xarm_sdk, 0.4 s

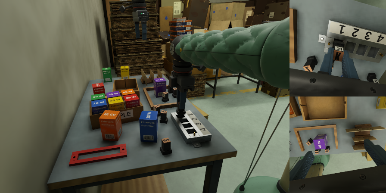R 616 -583 302, 0 0 -100, 0 -100 0, 110. L 581 -203 78, 0 0 -100, 14 99 0, 19. Camera 873 293 372, -26 -87 -41, -95 31 -5
right.set_servo_cartesian([616.1, -583.0, 301.9, -179.8, 0.1, 0.1])
right.set_gripper_position(850)
left.set_servo_cartesian([581.3, -202.9, 77.5, 179.7, -0.1, 172.0])
left.set_gripper_position(145)

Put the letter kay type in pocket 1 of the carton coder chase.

right.set_servo_cartesian([616.2, -583.0, 301.8, -179.7, 0.2, 0.1])
left.set_servo_cartesian([581.7, -202.2, 67.1, 179.7, -0.1, 172.0])
left.set_gripper_position(0)
